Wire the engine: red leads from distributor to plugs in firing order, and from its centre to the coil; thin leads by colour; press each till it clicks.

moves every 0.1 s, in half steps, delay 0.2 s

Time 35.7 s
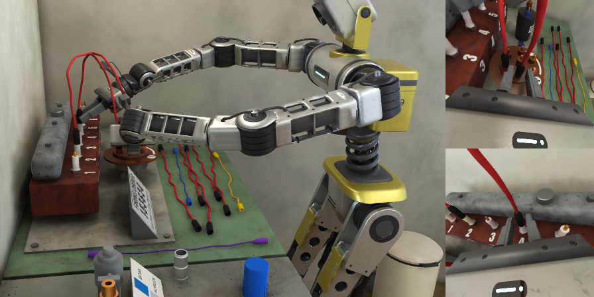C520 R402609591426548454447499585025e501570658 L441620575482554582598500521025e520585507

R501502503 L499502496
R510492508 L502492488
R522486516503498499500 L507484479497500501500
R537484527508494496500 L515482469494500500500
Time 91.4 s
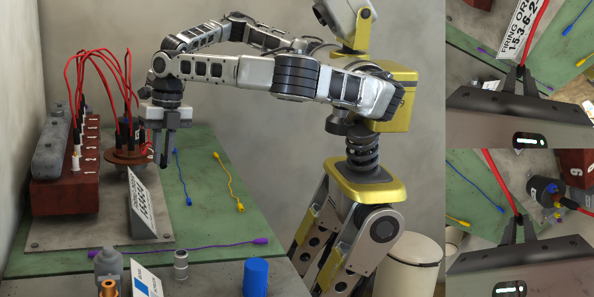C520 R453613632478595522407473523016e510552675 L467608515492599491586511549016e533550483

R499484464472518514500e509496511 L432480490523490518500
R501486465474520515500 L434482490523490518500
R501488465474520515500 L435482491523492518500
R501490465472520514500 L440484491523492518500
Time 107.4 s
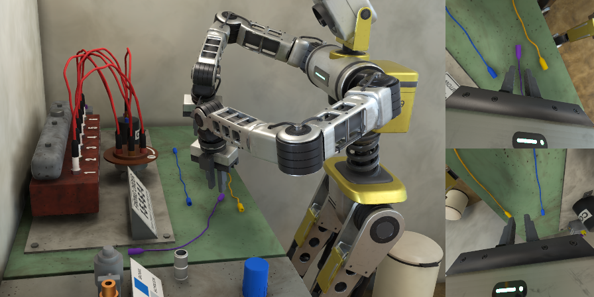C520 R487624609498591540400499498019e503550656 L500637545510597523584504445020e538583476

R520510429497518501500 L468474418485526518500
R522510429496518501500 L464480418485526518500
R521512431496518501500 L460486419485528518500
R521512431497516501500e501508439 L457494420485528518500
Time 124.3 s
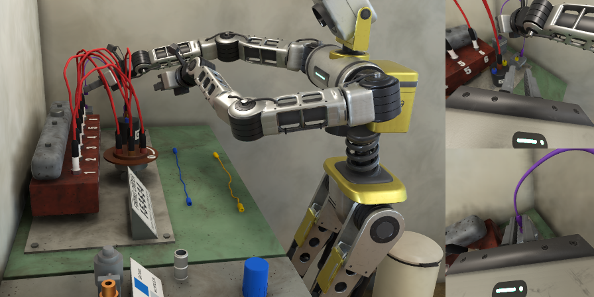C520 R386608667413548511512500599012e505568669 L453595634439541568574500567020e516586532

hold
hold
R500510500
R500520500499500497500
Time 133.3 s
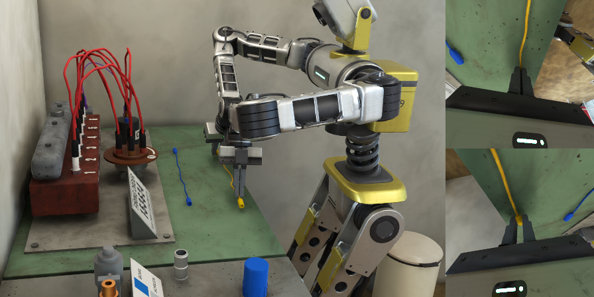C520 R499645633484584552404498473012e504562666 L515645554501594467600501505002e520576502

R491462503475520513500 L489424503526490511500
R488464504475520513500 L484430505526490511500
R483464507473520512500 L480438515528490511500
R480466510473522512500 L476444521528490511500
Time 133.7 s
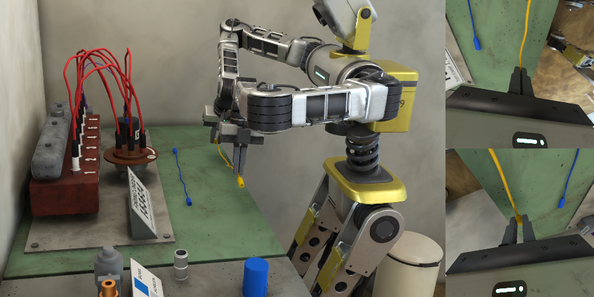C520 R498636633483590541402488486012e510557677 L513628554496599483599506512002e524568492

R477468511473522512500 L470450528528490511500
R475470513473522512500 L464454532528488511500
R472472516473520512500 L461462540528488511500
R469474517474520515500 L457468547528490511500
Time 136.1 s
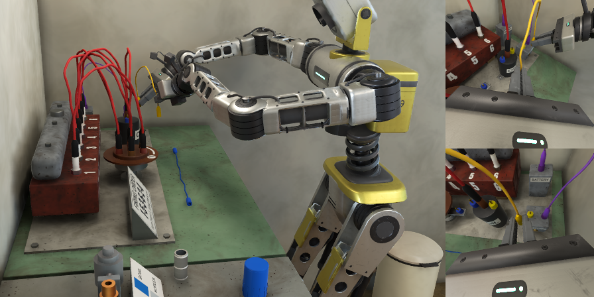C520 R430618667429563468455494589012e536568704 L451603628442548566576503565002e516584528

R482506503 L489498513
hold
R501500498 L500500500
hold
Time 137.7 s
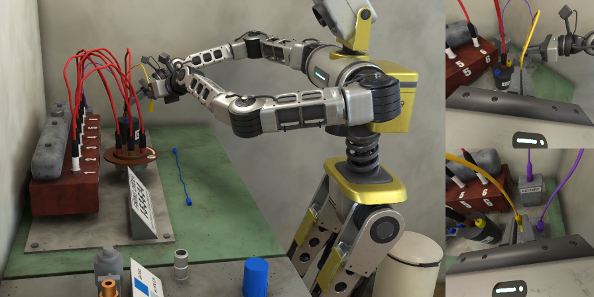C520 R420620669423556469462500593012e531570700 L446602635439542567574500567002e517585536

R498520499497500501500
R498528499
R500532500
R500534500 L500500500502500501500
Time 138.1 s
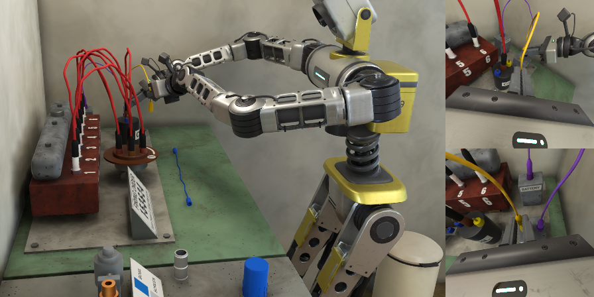C520 R420622669423556468462501593012e530571700 L446602635439542567574500567002e517585536

R500534500
R500544500
R500540500
R500534500
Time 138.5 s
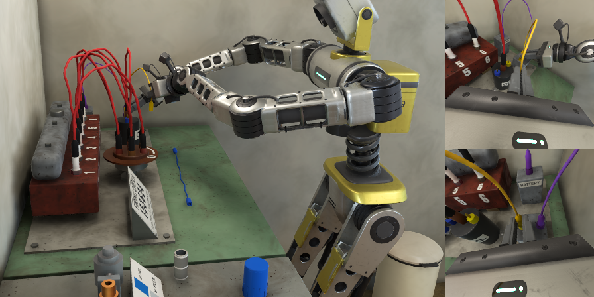C520 R420627669422554468462501593012e530574699 L446601635439541568574500567002e517586536

hold
hold
R500526500
R500516500
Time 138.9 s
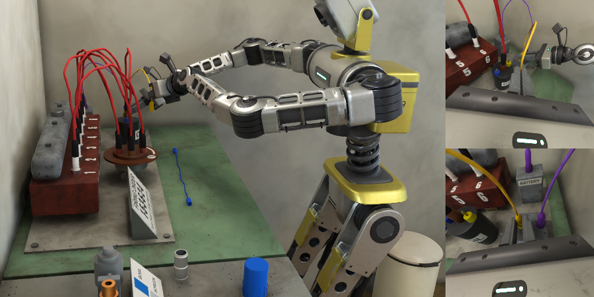C520 R420628669421552468462501593012e530576699 L446601635439541568574500567002e517586536

R500506500
R500498500
hold
hold
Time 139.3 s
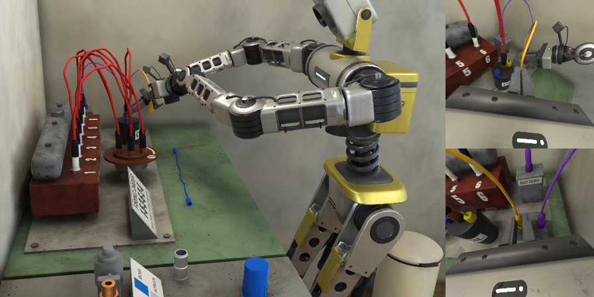C520 R420628669422554468462501593012e530575699 L446602635439541568574500567002e517586536

hold
hold
R500496500
hold
hold
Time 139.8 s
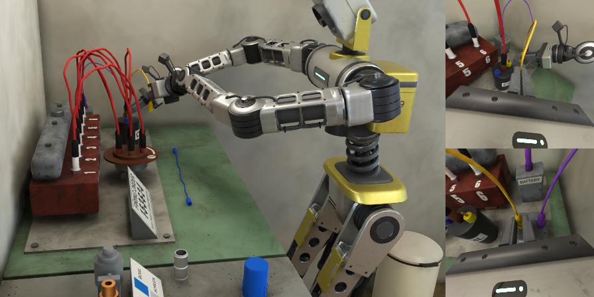C520 R420628669423555468462501593012e530574699 L446602635439541568574500567002e517586536

R500496500499500502518
hold
hold
hold
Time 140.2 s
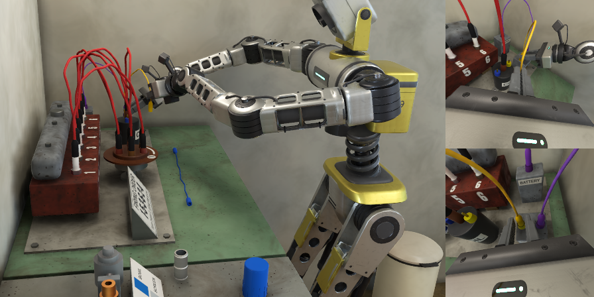C520 R420627669423555468462501593030e530574699 L446602635439541568574500567002e517586536

R506498502
R514490503
R529480501503496499500
R547468497503490499500
R561456482502486501500
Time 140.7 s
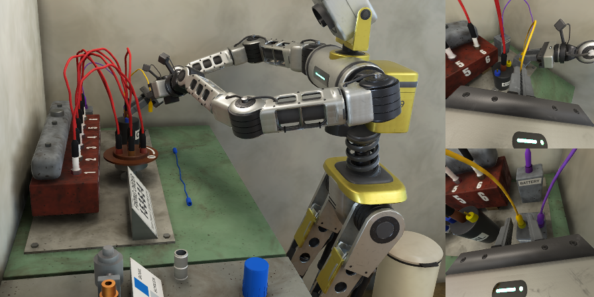C520 R421626669423555468462501593030e531573700 L446602635439541568574500567002e517586536

R568450466504480501500
R570450449506476500500
R566450436506474500500
R559458425504472499500
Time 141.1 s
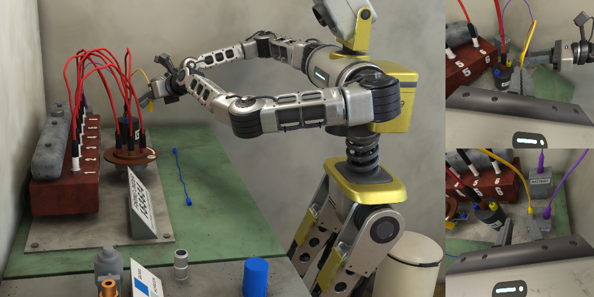C520 R434618666426556462453498588030e542570706 L446602635439541568574500567002e517586536

R551466418504470499500
R535478419506474500500
R516492425504478499500e475488487
R499506439503484499500
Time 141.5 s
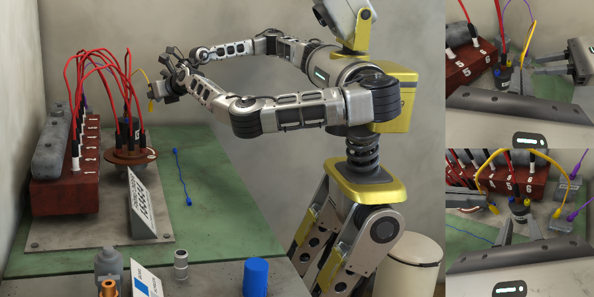C520 R447608650435557450436495577030e547569709 L446602635439541568574500567002e517586536

R485516455502492501500
R482522471500496500500
R484516484
R490510492
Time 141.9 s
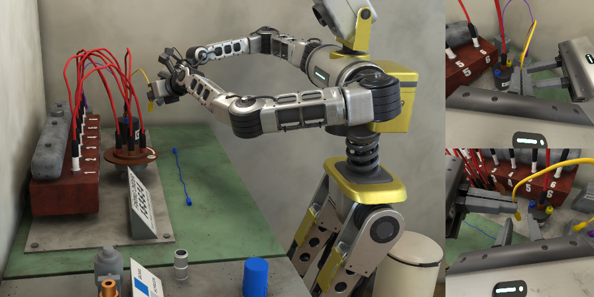C520 R448609637442559444427492568030e540567706 L446602635439541568574500567002e517586536

hold
hold
hold
hold
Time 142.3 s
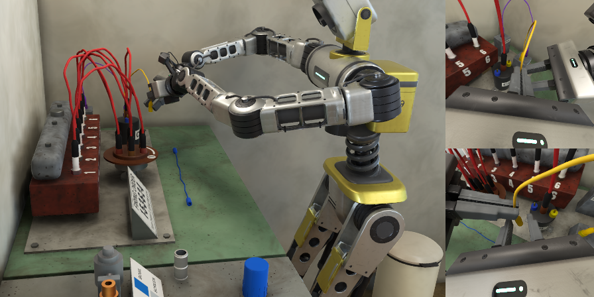C520 R445611634442559444427493568030e537567704 L446602635439541568574500567002e517586536

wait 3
R500502500500500500470
hold
hold
R499500502
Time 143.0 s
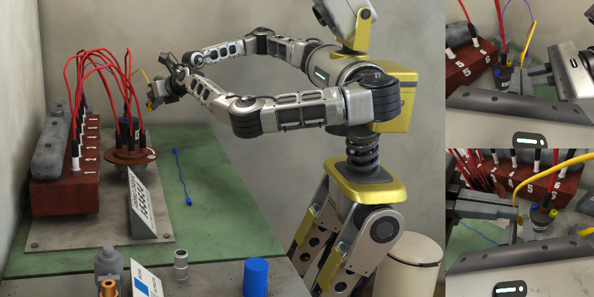C520 R445611634442559443427493568013e537567704 L446602635439541568574500567002e517586536

hold
R499500502
hold
hold
L501500498500500500518
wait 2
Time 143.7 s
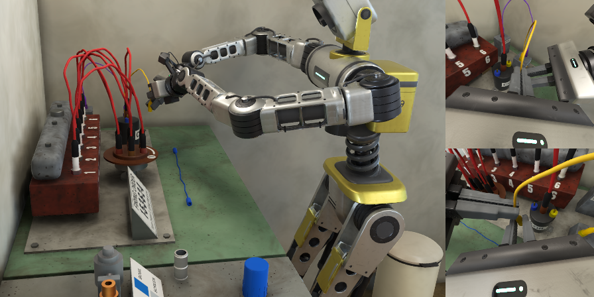C520 R445611634442559444427493568013e537567704 L446602635439541568574500567002e517586536

hold
R495498503 L503498497
R487496508498498499500 L507494492
R471490518496496499500 L515490488
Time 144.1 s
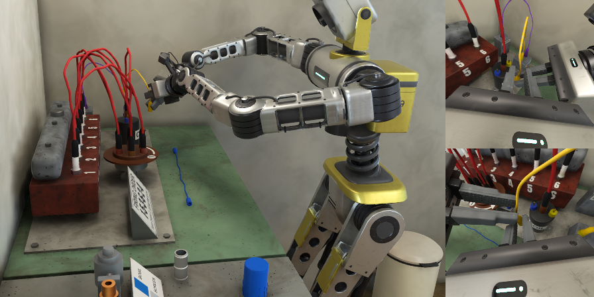C520 R445611635442559444427493568012e537567704 L446602635439541568574500567020e517586536

R453484528494494498500 L522482486
R438484534492492499500 L525478489
R432490534492490499500 L522476499
R441498527492492499500 L515482507
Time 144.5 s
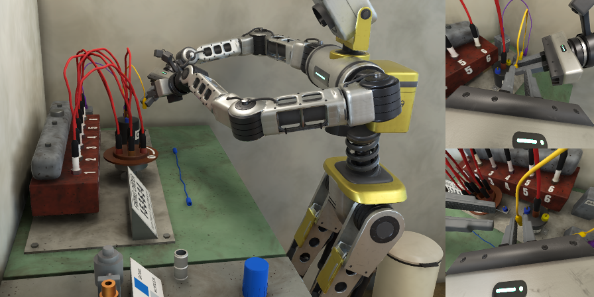C520 R439609638444558441425495566012e534568702 L449599632439541568574500567020e516586532

R454504516494496500500 L509486509
R474506508497498501500 L506492506
R491504503 L503496503
R497500501500500500500
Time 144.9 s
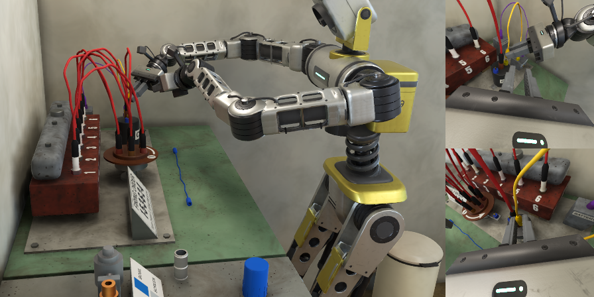C520 R426608644448555434421500562012e525572696 L452595633439541568574500567020e516585531

L500500500
hold
hold
R500510500499500497500
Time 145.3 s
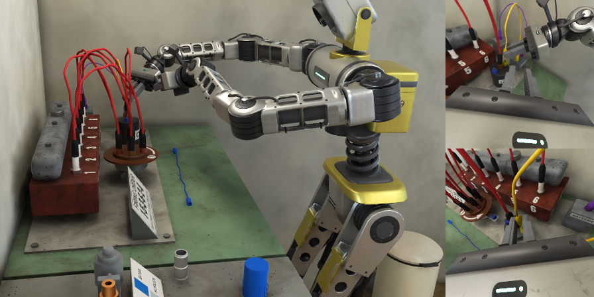C520 R425609645449554434421500561012e524572695 L453595633439541568574500567020e516585531

R502520501
R502528501499500497500
R499532502
R500536500
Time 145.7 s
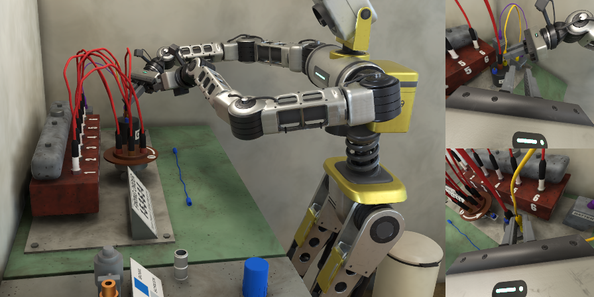C520 R425612644449554433421501561012e524573694 L453595633439541568574500567020e516585531

R500536500
R500544500
R500542500
R500542500
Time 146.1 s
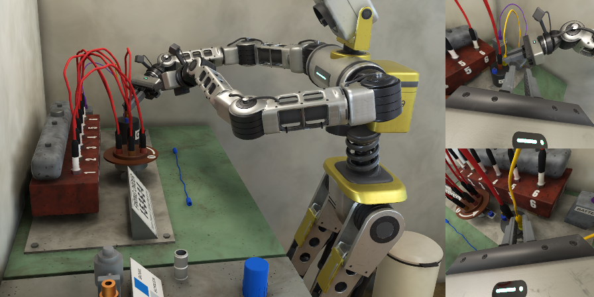C520 R425616645448552432421501561012e524576694 L453594633439541568574500567020e516585531

hold
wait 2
R501526498
R501516498
R501506498
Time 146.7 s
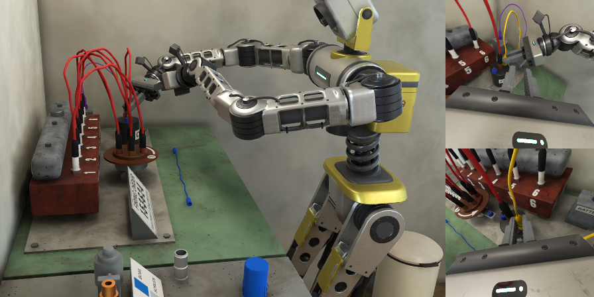C520 R425617645448552432421501561012e524577694 L453594633439541568574500567020e516585531

R500498500
Re492486497
hold
hold
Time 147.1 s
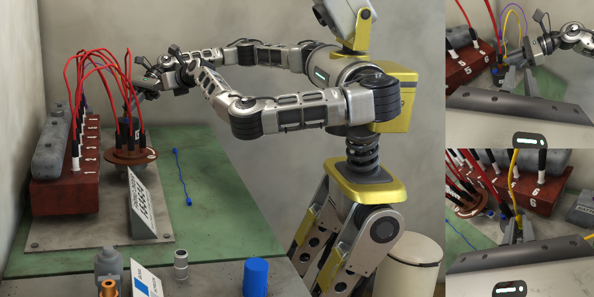C520 R425617645449554433421502561012e523576694 L453595633439541568574500567020e516585531

R500496500
R500496500500500500510
R500496500500500500507
R500500500
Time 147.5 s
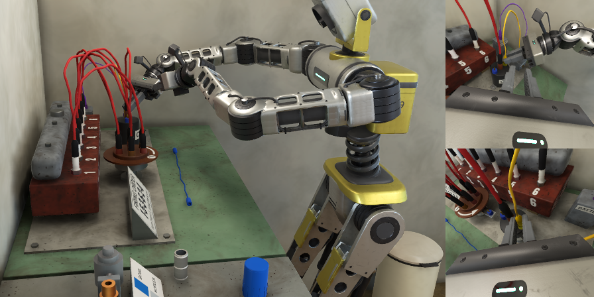C520 R425617645450555433421502561012e523574694 L453595633439541568574500567020e516585531

hold
R502502501 L500502500498500499500
R506494506 L501502496496502499500e497484495
R510486514 L503504491493504496500e497480491
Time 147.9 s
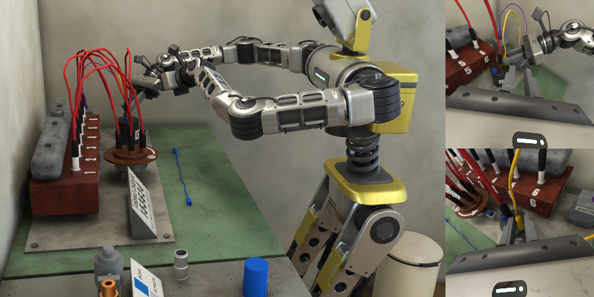C520 R425616645450555433421502561019e523574694 L453595633439541568574500567020e516585531

R519468525 L506510481487504494500
R525454532 L511516474482506492500
R529446533505498497500 L515518467478508489500
R529448527509496497500 L515520461475508487500
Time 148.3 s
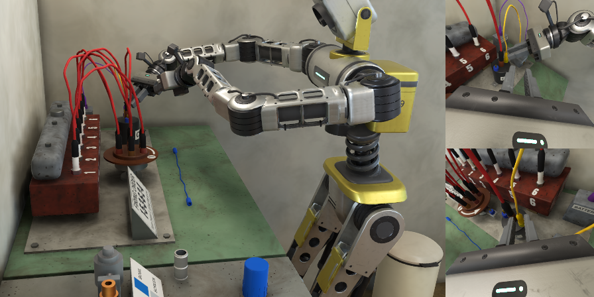C520 R428613648450555433421502561019e526572696 L453596631441546566576502565020e516582530

R526464517518492496500 L514520458475508487500
R523484508525488494500 L516522457475508487500
R523500501530486493500 L518524453475508487500
R525508496532486492500 L518522451475508487500
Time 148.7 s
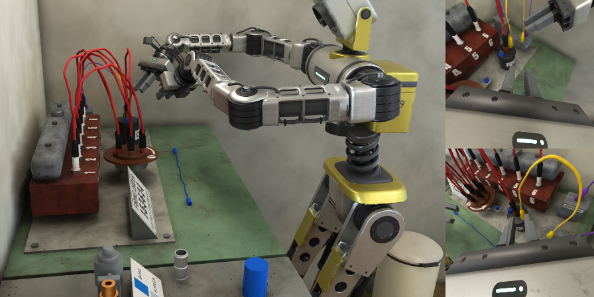C520 R434602654453561436419499559019e531567700 L457600623450562560580506560020e515577526

R525512494534486492500 L519524449475508487500
R526516492534486492500 L519526449475508487500
R526520492534486492500 L518526447475508487500
R527522490532486492500 L520524446475508487500
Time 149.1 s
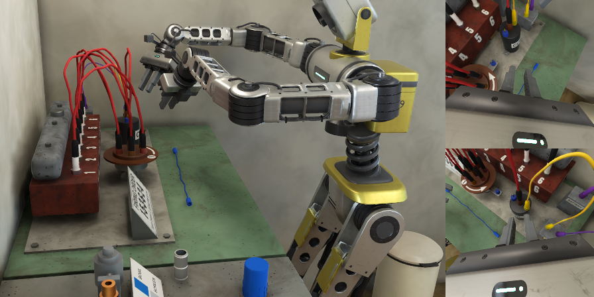C520 R439603653463577448413490548019e530563699 L461605612460577550584509554020e515574521

R527524488532486492500 L521526444475508487500
R527526488534486492500 L521528444475508487500
R527528488534486492500 L520530446475508487500
R526530485532486492500 L520530446475508487500
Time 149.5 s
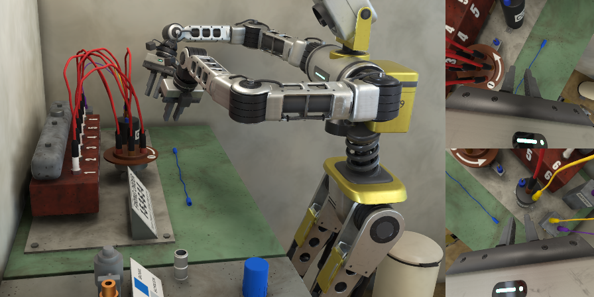C520 R445608651472590466408485536019e527561697 L465611600470589536588511546020e515571518

R526534485532486492500 L521530444475508487500
R526534485534486492500 L521532444475508487500
R528536486535486491500 L520532446475508487500
R526538485532486492500 L520534448475508487500
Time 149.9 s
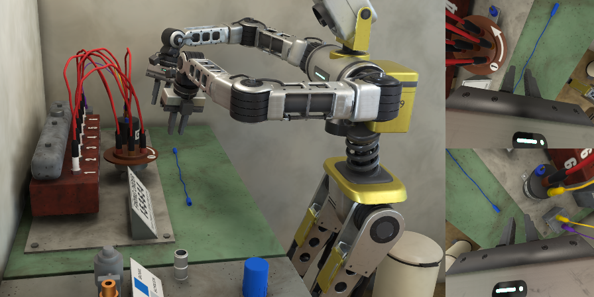C520 R451615648480597488404483522019e523559693 L470617588481596520592510539020e516570515

R526540485532486492500 L519534449475508487500
R523542487534486492500e470492463 L518536451477508488500
R523542487534486492500e466492455 L518538451477508488500
R522540486532486492500 L518538453475508487500
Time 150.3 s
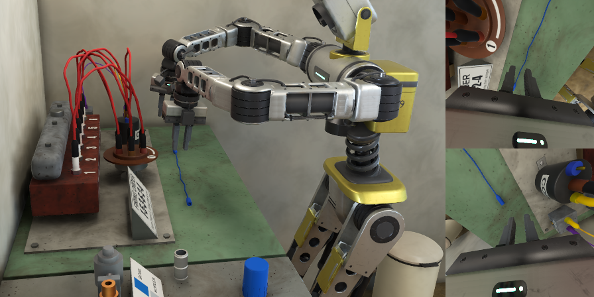C520 R457623645486598511401485507019e517558687 L474625577491600502595508531020e516571513

R521542488532486492500 L516538457474508489500
R520544490532486492500 L515540461474508489500
R518542491532486492500 L512540464477508488500
R515538492530488493500 L510536470478506489500
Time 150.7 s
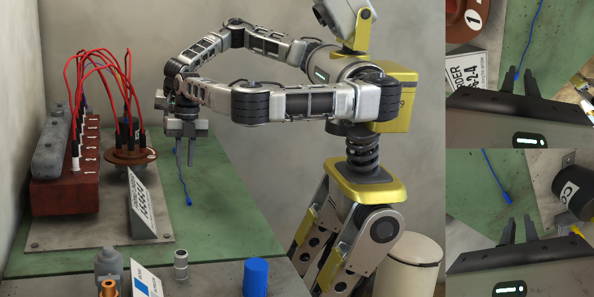C520 R461632642489593534401491493019e510557677 L478633566499599484597505524020e516572514

R510530495521492494500 L509528478484504492500
R508518496513494498500 L507518485489504496500
R504508499506496500500 L503508492494502498500
hold
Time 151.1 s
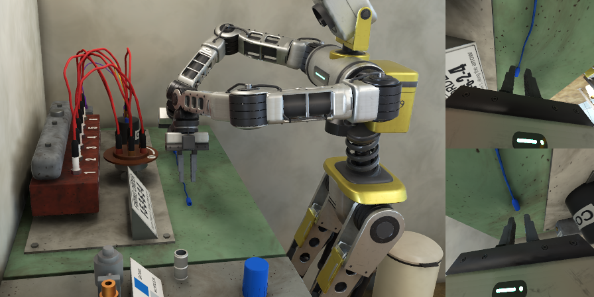C520 R465640641490585552401499483019e504561666 L481641560506595468598500519020e516575517

hold
R500510500 L500510500
R500520500500498500500 L500520500
R500528500 L498528499
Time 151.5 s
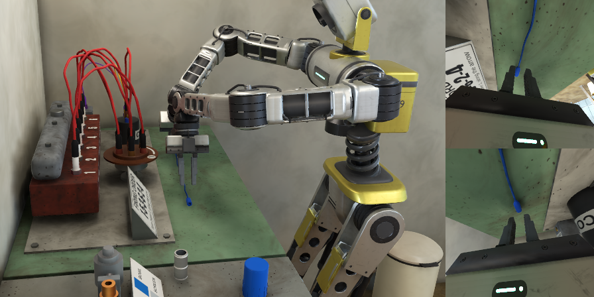C520 R465641641489583555402499481019e504561665 L481642559506594466598500518020e516576518

R500532500 L498532499
R500528500 L500528500
R500518500 L500518500
R500508500 L500508500
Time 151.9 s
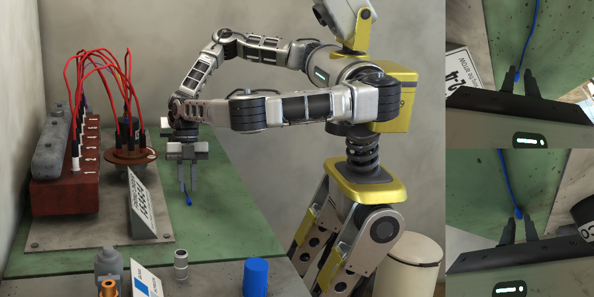C520 R465647641489583555402500481019e503565664 L481647558506594466598500518020e516579519

hold
hold
R500502500501500498481 L500500500500500500480
hold
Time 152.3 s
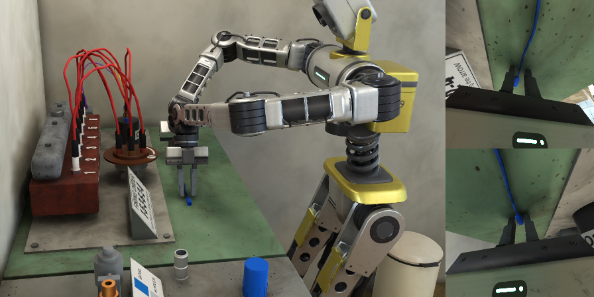C520 R465649641489583555402499481019e503566663 L481650559506594466598500518020e516580519

hold
hold
hold
hold
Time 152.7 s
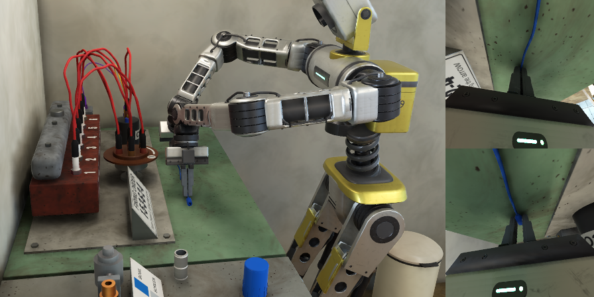C520 R465649641489583555402500481012e503566663 L481650559506594466598500518002e516580519

R501490498 L499490502
R501478498497500501500 L499476504502498501500
R499460496492504504500 L497458508506498500500
R499448491486506504500 L497442508512500502500
R497440491479510506500 L496432507520500504500
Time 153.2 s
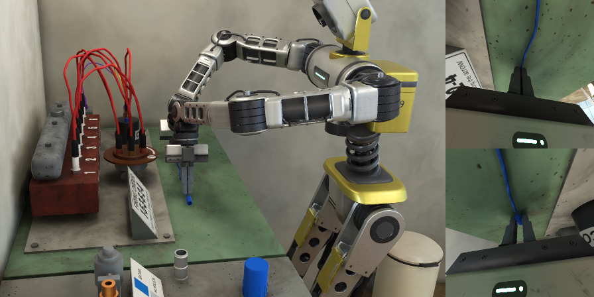C520 R465647640489583554402500481012e503565664 L481647559506594467598500518002e516579519

R495440490474514508500 L496430507526500504500
R493444489469516511500 L492434510530500506500
R489450488467518510500 L490438511530500506500
R486456485467518510500 L488444511530500506500
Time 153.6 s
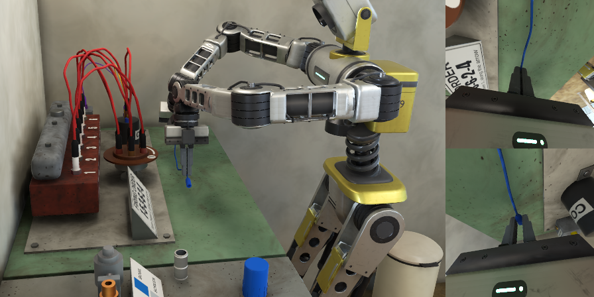C520 R465635638488590542401493488012e507559671 L480633561504598480598500519002e517572511

R485460482469516511500 L485450512530500506500
R483466482469516511500 L485456514532498506500
R479470480467516510500e518494523 L484460516532498506500
R478474478467516510500 L482466515530500506500
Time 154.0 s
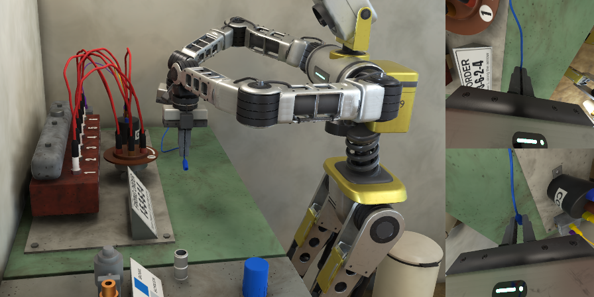C520 R462625635485597521401484504012e512556680 L477621563499600503598500519002e519569503

R477478475469516511500 L480468516530500506500
R475484475469518511500 L478472520530500506500
R475488475467518510500 L478476522530500506500
R473492474467516510500 L478480522532500506500
